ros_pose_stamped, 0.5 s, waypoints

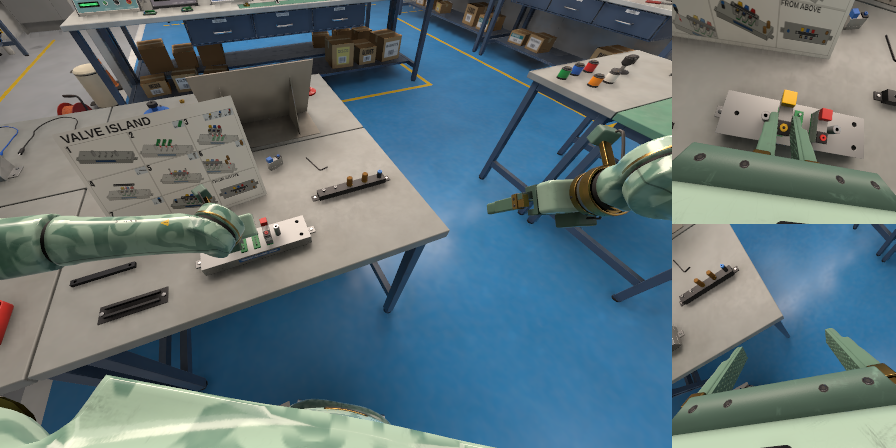R 511 -297 241, 54 12 -83, 20 -98 -1, 110. L 463 308 106, 54 31 -79, 49 -87 -1, 17. Base. Camera 136 11 601, 61 9 -78, 15 -99 0
right_pose: {position: {x: 0.5110, y: -0.2970, z: 0.2411}, orientation: {x: -0.953, y: -0.096, z: -0.285, w: 0.036}}
right_gripper: {position: 0.1100}
left_pose: {position: {x: 0.4632, y: 0.3081, z: 0.1056}, orientation: {x: -0.914, y: -0.239, z: -0.315, w: 0.086}}
left_gripper: {position: 0.0174}
base: {forward: 0.0000, left: 0.0000, turn_left: 0.000}

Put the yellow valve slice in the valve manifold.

right_pose: {position: {x: 0.5109, y: -0.2971, z: 0.2413}, orientation: {x: -0.953, y: -0.096, z: -0.286, w: 0.035}}
left_pose: {position: {x: 0.4634, y: 0.3079, z: 0.0850}, orientation: {x: -0.914, y: -0.242, z: -0.316, w: 0.083}}
left_gripper: {position: 0.0004}
base: {forward: -0.0001, left: 0.0001, turn_left: 0.000}
